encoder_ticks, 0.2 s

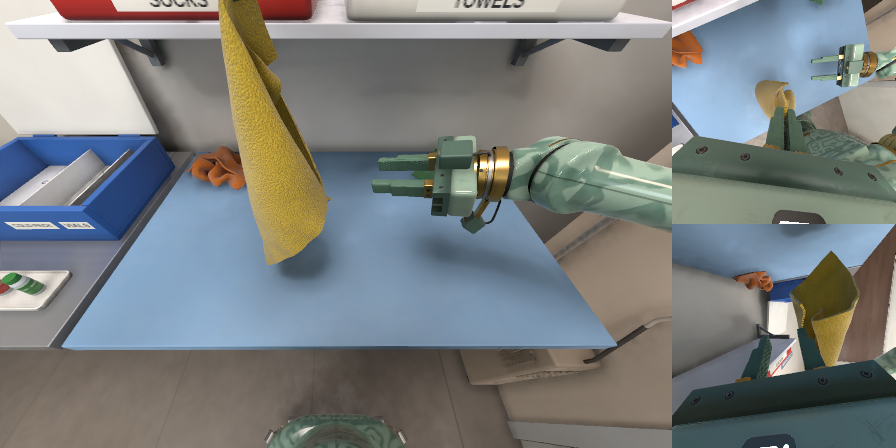R joints 97 65 -84 130 111 -19 157, 488 -74 1012, 33 91 -25, -94 30 -14, 37. L joints 158 27 -100 86 -81 112 169, 465 83 1219, 15 -25 -96, -60 -79 11, 4. Torso joints 202. Base. Head 0 50. Camera 206 0 1229, 64 0 -77, 0 -100 0
3156,2784,1088,3523,3305,1827,3835,37,3844,2361,914,3021,1128,3318,3970,4,202,0,0,2048,2048,2617

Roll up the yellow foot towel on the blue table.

3183,2719,1033,3515,3204,1853,3963,30,3844,2361,915,3021,1129,3318,3971,0,202,0,0,2048,2048,2616
